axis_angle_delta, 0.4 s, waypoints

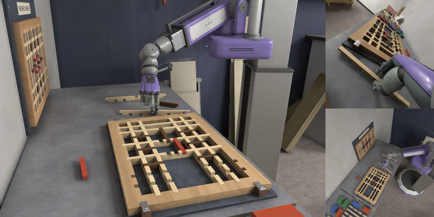R 379 461 822, 0 0 -100, -11 99 0, 16, tips 15 32 122, 24 64 123, 6 62 123, -8 31 78, -18 32 70. Base. Camera 293 1492 1202, 5 -94 -34, -100 -5 0

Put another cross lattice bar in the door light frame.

position: 0.0 0.0 -0.3; rotation: -0.22 -0.97 0.10 0.1; gripper: 0.0; thumb: 0.0 0.4 0.0; index: 0.0 -0.7 -0.1; middle: 0.0 -0.6 0.0; ring: 0.0 0.0 0.0; little: 0.0 0.0 0.0
base: 0.0 0.0 0.0
